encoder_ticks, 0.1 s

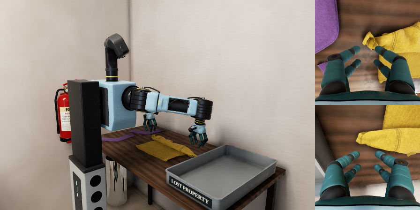R joints 79 44 -94 88 85 -72 -46, 528 -194 77, 5 10 -99, -1 99 10, 32, tips 18 -24 131, 19 24 131, -19 24 131, -19 -24 131. L joints 82 55 -99 98 -95 69 -46, 491 236 76, 5 -10 -99, 0 -100 10, 31, tips 19 24 131, 19 -24 131, -19 -24 131, -19 24 131. Torso joints 737. Base. Camera -483 -1013 562, 63 75 -18, 77 -64 0
2951,2550,978,3048,3012,1230,1524,32,18,-24,131,19,24,131,-19,24,131,-19,-24,131,2983,2673,922,3168,969,2838,1526,31,19,24,131,19,-24,131,-19,-24,131,-19,24,131,737,0,0,2048

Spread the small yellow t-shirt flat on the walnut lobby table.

2959,2599,975,3173,2996,1202,1602,33,18,-24,131,19,24,131,-19,24,131,-19,-24,131,2997,2698,919,3251,956,2871,1587,32,19,25,131,19,-24,132,-19,-24,132,-19,24,131,737,0,0,2048
